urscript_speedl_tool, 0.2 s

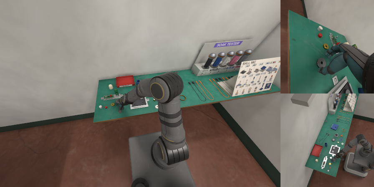R -161 657 394, 0 100 0, -77 0 64, 44, tips 12 11 105, 20 68 105, 5 68 105. Base. Camera 1461, 0 78 63, 100 0 0

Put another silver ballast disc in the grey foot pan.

speedl(in_tool([0.001, 0.003, 0.036, 0.00, 0.00, 0.00]), a=5)
rq_move(115)
set_thumb([0.000, 0.000, 0.000])
set_index([0.000, 0.000, 0.000])
set_middle([0.000, 0.000, 0.000])
set_base([0.000, 0.000, 0.00])
